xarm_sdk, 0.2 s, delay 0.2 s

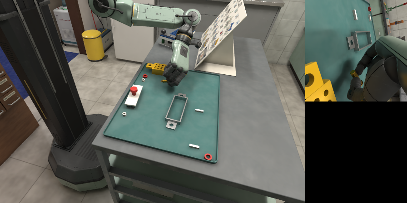R 549 8 907, -48 -25 -84, 47 -88 0, 0, tips 23 43 129, 24 69 130, 8 53 80, -13 49 72. Camera 704 -603 1370, -24 69 -68, 94 34 1
arm.set_servo_cartesian([549.5, 8.2, 907.1, -179.9, 33.0, 28.0])
arm.set_gripper_position(0)
arm.move_thumb(22.6, 43.0, 128.5)
arm.move_index(24.4, 69.1, 130.2)
arm.move_middle(8.3, 52.8, 80.0)
arm.move_ring(-13.3, 49.0, 71.9)

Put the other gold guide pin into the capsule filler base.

arm.set_servo_cartesian([536.0, 63.3, 946.7, -180.0, 19.5, 28.0])
arm.move_thumb(22.6, 47.0, 126.6)
arm.move_index(24.9, 64.6, 127.9)
arm.move_middle(8.3, 53.3, 77.0)
arm.move_ring(-13.3, 50.5, 68.0)
